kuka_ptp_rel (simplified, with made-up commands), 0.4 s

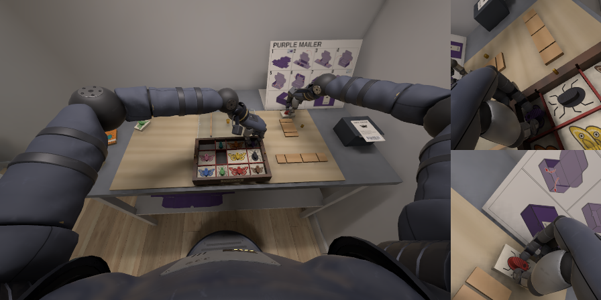R joints 95 49 -115 71 86 -35 23, 687 -354 39, 0 0 -100, 100 10 0, 4, tips 15 33 124, 16 60 126, 6 43 74, -10 41 66, -22 39 60. L joints 89 7 -103 80 105 -40 -23, 500 -143 49, 0 -2 -100, -4 100 -2, 5, tips 15 -32 124, 16 -59 125, 7 -45 63, -10 -43 56, -22 -42 51. Torso joints 624. Base. Camera 123 -5 525, 58 -4 -81, -6 -100 0

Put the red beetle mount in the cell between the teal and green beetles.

R: PTP_REL {A1 0.66, A2 -0.03, A3 -0.41, A4 0.21, A5 0.27, A6 -0.24, A7 0.06}
R: GRIP(0.5)
R: SET_thumb({thumb_x 1.3, thumb_y 4.4, thumb_z -1.7})
R: SET_index({index_x 1.2, index_y -4.6, index_z -1.5})
R: SET_little({little_x -0.2, little_y 0.1, little_z -1.0})
L: PTP_REL {A1 4.78, A2 3.58, A3 -1.11, A4 4.09, A5 1.23, A6 0.02, A7 3.28}
L: GRIP(10.6)
L: SET_thumb({thumb_x -0.1, thumb_y 1.8, thumb_z 0.1})
L: SET_index({index_x -0.9, index_y -3.4, index_z -0.1})
L: SET_middle({middle_x 0.1, middle_y 0.0, middle_z 5.6})
L: SET_ring({ring_x 0.1, ring_y 2.6, ring_z 6.5})
L: SET_little({little_x 0.2, little_y 1.5, little_z 5.1})
SET_torso({t1 -3.5})
